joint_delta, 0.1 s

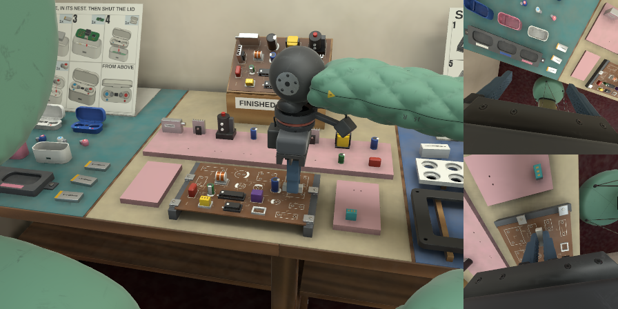R joints 90 57 -84 126 -88 94 -13, 617 -224 883, 1 0 -100, -99 13 -1, 11. L joints 92 54 -64 111 102 -115 60, 679 292 1086, 0 0 -100, 0 -100 0, 110. Torso joints 504. Camera -57 -213 1350, 85 12 -52, 12 -99 -4

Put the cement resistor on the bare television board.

R497510500547505497538490 L500500500499500500500500
